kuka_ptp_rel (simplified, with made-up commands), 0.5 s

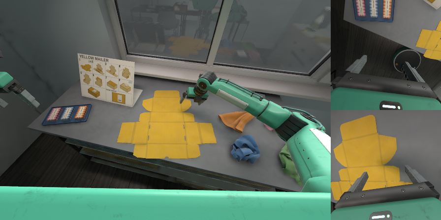R joints 61 35 -68 91 63 -76 48, 669 -143 108, 23 20 -95, 7 -98 -19, 110. L joints 12 87 6 110 93 -107 21, 434 543 337, 0 0 -100, 0 -100 0, 110. Torso joints 710. Base. Head 1 50. Camera 132 3 677, 64 1 -77, 2 -100 0

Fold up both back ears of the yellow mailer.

R: PTP_REL {A1 0.09, A2 -0.29, A3 1.78, A4 -1.29, A5 5.64, A6 -11.09, A7 0.84}
L: PTP_REL {A1 -0.44, A2 -0.62, A3 0.68, A4 0.07, A5 -0.49, A6 -0.44, A7 0.01}
SET_torso({t1 1.6})
